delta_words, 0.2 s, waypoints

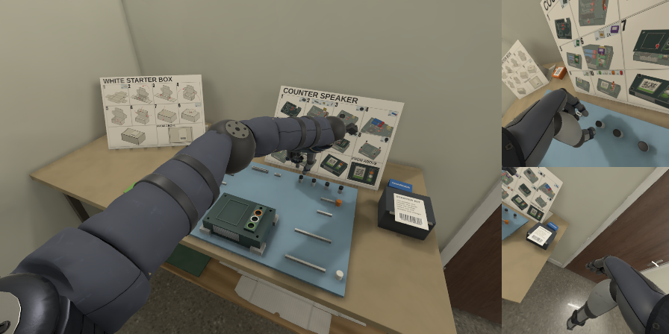R 500 247 125, 0 100 0, 54 0 84, 96, tips 15 -12 123, 21 106 124, 4 106 125, -13 107 122, -28 104 102. L 170 481 636, -1 100 0, 44 0 -90, 13, tips 15 -27 125, 15 -66 125, 6 -43 74, -10 -40 66, -22 -39 60. Base. Head 33 37. Camera 559, 0 60 80, 100 0 0

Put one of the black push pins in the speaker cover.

R right 0 L right 2 down 4 tipaway 0 open 1t500500500i500500500m500500499r500501500l500500500 B500500500 E499500
